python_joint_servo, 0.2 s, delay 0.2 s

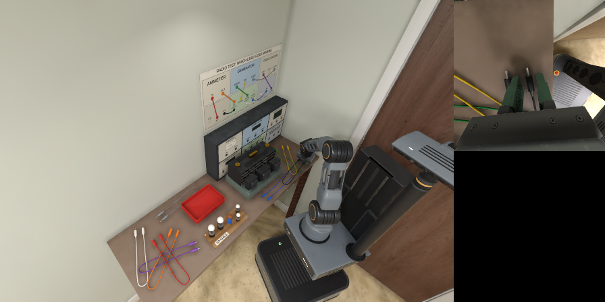R joints 108 14 119 -23 33 -122, -115 -398 22, -29 -19 -94, -53 85 -1, 25. Torso joints 365. Base. Camera 688 397 1039, -23 -69 -68, -95 31 1
arm.servo_j([1.892, 0.251, 2.077, -0.406, 0.570, -2.137])
arm.gripper.move(0.025)
torso.move(0.365)
base.move(0.000, 0.000, 0.000)

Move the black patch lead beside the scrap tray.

arm.servo_j([1.893, 0.269, 2.078, -0.417, 0.553, -2.124])
